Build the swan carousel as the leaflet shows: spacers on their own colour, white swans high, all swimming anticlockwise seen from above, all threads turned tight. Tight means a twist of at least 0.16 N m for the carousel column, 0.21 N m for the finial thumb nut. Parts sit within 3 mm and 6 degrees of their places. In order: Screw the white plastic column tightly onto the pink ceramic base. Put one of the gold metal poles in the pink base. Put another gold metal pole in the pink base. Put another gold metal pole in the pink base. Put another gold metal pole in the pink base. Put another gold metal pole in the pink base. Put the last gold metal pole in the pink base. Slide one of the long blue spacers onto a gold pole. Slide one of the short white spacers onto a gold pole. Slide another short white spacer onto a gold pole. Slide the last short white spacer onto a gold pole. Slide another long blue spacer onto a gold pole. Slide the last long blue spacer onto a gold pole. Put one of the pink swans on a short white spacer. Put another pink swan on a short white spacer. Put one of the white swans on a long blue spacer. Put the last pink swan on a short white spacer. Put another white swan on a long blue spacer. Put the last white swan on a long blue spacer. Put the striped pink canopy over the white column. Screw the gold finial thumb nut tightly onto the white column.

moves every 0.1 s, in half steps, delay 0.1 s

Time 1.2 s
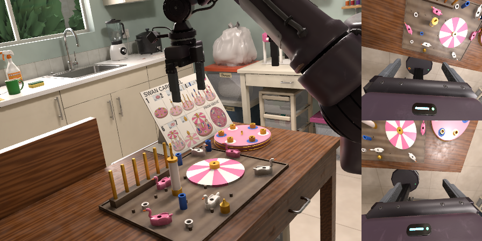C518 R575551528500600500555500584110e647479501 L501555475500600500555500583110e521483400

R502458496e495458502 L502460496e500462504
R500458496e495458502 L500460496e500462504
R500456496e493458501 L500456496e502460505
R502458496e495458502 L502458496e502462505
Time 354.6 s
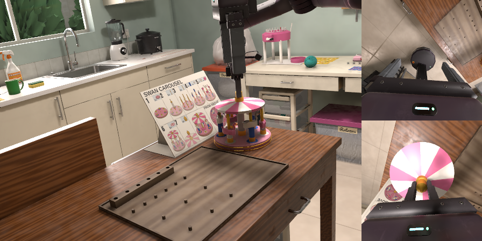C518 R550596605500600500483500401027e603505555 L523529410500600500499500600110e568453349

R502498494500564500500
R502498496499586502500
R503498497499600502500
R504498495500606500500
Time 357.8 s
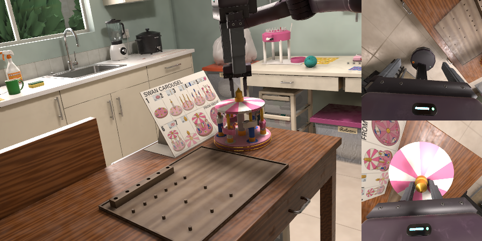C518 R551596605500600500599500483039e602510554 L523529410500600500499500600110e569453349

hold
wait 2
R503496497500470500500
R503496497500442500500
R502496494500434500500
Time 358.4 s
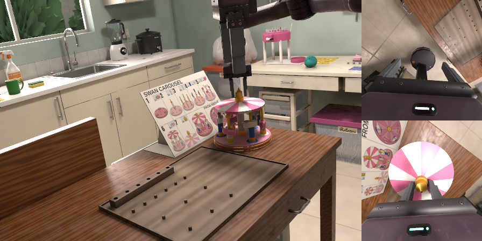C518 R551596605500600500600500493039e601510554 L523529410500600500499500600110e569453349

R502498494500438500500
R502498496500462500500
R502496494
hold
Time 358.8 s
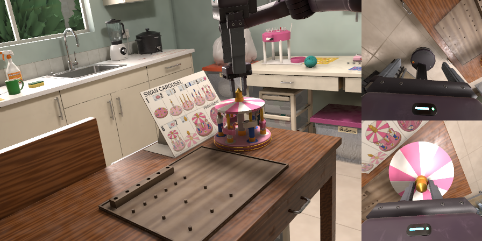C518 R550596605500600500594500534039e601509554 L523529410500600500499500600110e569453349

R506498496502500501500
hold
hold
R502496496500500500480
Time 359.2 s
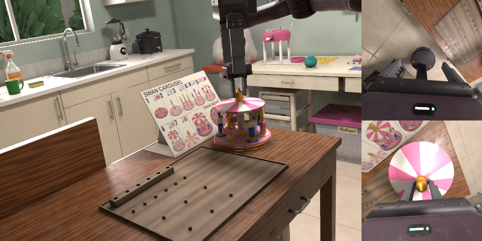C518 R551596605500600500594500535039e602509554 L523529410500600500499500600110e569453349

hold
hold
R504498495
hold
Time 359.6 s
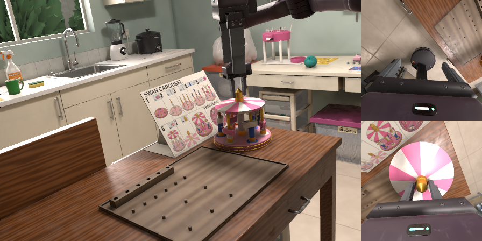C518 R550596605500600500594500535039e602509554 L523529410500600500499500600110e569453349

hold
hold
R504498495500500500492
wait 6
R504498495500514500500
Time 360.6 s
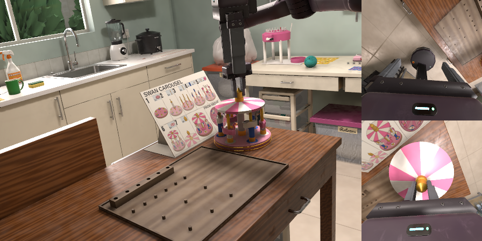C518 R550596605500600500594500535027e602509554 L523529410500600500499500600110e569453349

R504498495500528500500
R504498495500528500500
R504498495500522500500
R504498495500514500500
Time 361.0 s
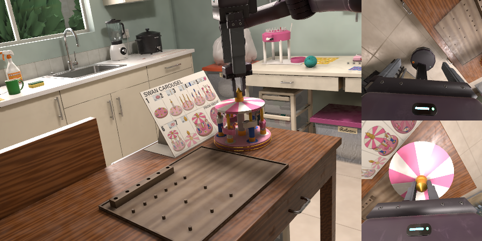C518 R550596605500600500598500520027e602510554 L523529410500600500499500600110e569453349

hold
hold
R503498497500502500519
hold
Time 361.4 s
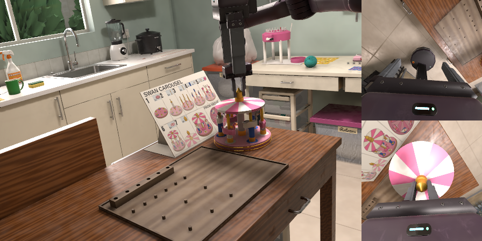C518 R550596605500600499599500517027e602510554 L523529410500600500499500600110e569453349

hold
hold
R504498495
hold
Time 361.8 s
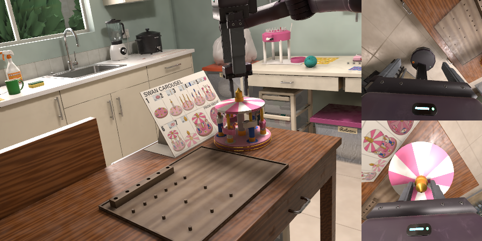C518 R551596605500600499599500516046e601510554 L523529410500600500499500600110e568453349

hold
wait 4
R502496494
hold
hold
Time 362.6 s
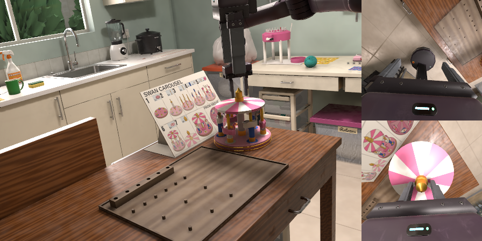C518 R550596605500600499599500516046e601510554 L523529410500600500499500600110e569453349

hold
R504482495502500501534
R502466494
R502450490
R500442478e512464503
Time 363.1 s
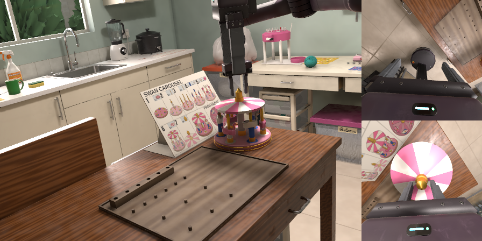C518 R550593605500600500599500516046e603508555 L523529410500600500499500600110e569453349

R499444456
R500452433
R497464419e537476509
R495476413e524472504
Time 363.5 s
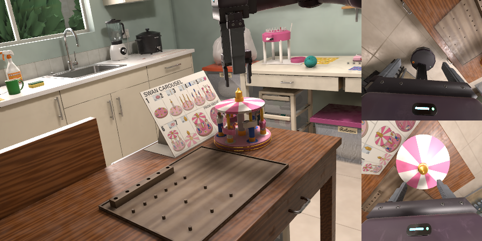C518 R550581596500600500599500516080e612502557 L523529410500600500499500600110e569453349

R496484422e514484502
R498490438e504490500
R497494460
R500496480
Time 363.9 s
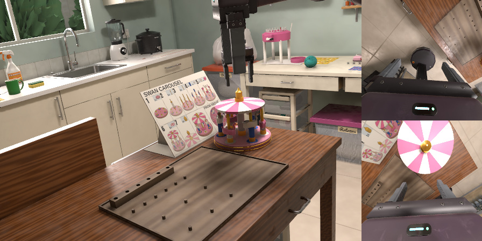C518 R548578580500600501599500516080e618497558 L523529410500600500499500600110e568453349

R501498492
hold
hold
hold
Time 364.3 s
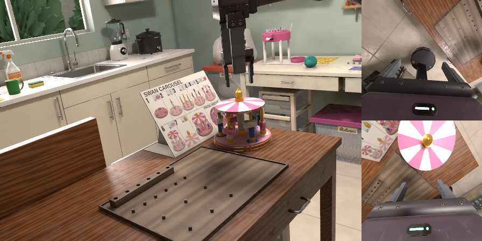C518 R548578577500600500599500516080e618497559 L523529410500600500499500600110e568453349

hold
hold
R503498499
hold
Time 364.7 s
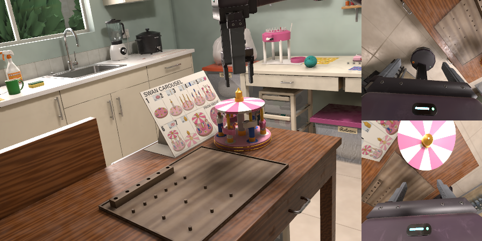C518 R548577577500600500599500516080e618497558 L523529410500600500499500600110e568453349

hold
hold
hold
hold
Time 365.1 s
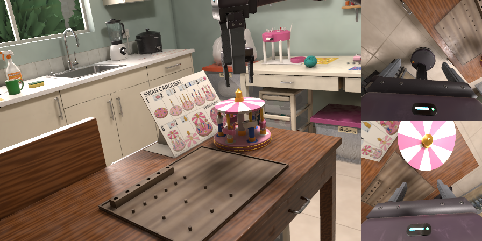C518 R548578577500600500599500516080e618497558 L523529410500600500499500600110e568453349

done
